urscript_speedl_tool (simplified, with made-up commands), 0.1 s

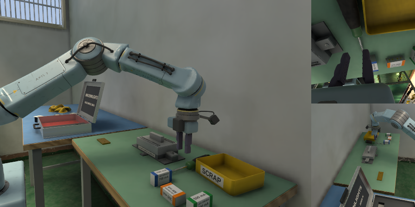R 96 203 577, 0 100 -1, 51 -1 -86, 28. Base. Camera 278, 0 12 99, 100 -1 0

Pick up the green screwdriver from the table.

speedl(in_tool([-0.001, 0.007, 0.009, 0.00, 0.00, 0.00]), a=5)
rq_move(155)
set_base([0.000, 0.000, 0.00])
